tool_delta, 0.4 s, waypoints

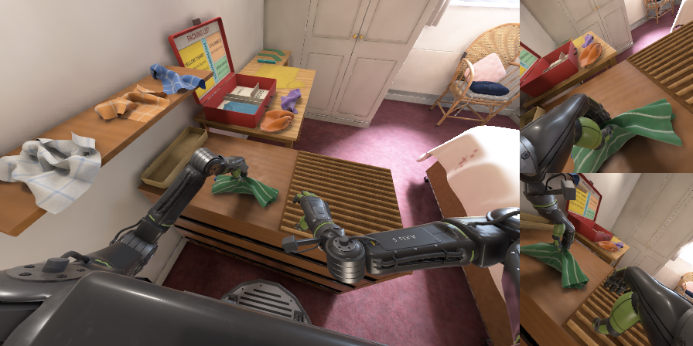R 118 498 253, -17 92 35, 5 -34 94, 60, tips 15 9 124, 21 84 125, 4 84 125, -13 85 122, -28 87 109. L -68 537 421, 19 98 -4, -30 2 -95, 0, tips 16 -43 122, 21 -57 125, 4 -56 124, -12 -65 121, -27 -54 109. Base. Head 12 50. Camera 1314, 0 77 64, 100 0 0

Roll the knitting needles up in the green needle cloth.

R500500500t500500500i500500500m500500500r500500500 L496498490500500495500t501492497i499508497m500502499r500500500l500500500 B500500500 E499500
